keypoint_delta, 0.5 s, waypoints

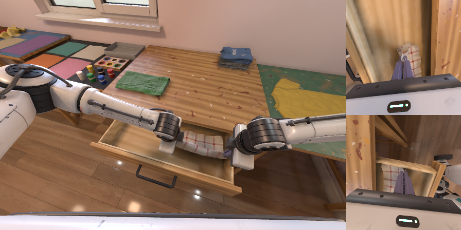R 223 498 200, 6 98 21, -28 22 -94, 3. L 7 520 273, 9 94 32, 27 -34 90, 4. Base. Camera 1304, 0 77 63, 100 0 0

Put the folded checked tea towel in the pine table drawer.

R493532474494505483496501491 L489531465502497507505496515
